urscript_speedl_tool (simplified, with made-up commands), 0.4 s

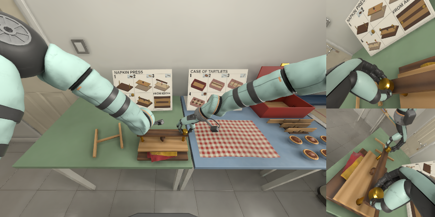R 109 448 329, 0 100 0, -98 0 21, 20, tips 12 23 104, 21 55 105, 5 56 105. L -116 446 329, -1 100 0, 53 0 -85, 20, tips 13 -23 104, 20 -56 106, 5 -54 106. Base. Head 0 34. Camera 572, 0 67 74, 100 0 0

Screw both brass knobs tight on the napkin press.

right: speedl(in_tool([-0.001, 0.004, -0.001, -0.01, -0.01, 2.10]), a=5)
right: rq_move(239)
right: set_thumb([0.000, 0.000, 0.000])
right: set_index([0.000, 0.000, 0.000])
right: set_middle([0.000, 0.000, 0.000])
left: speedl(in_tool([0.000, -0.003, -0.002, 0.00, 0.02, 2.08]), a=5)
left: rq_move(240)
left: set_thumb([0.000, -0.006, -0.003])
left: set_index([-0.001, 0.006, -0.002])
left: set_middle([0.000, 0.006, -0.003])
set_base([0.000, 0.000, 0.000])
set_head([0.00, 0.00])
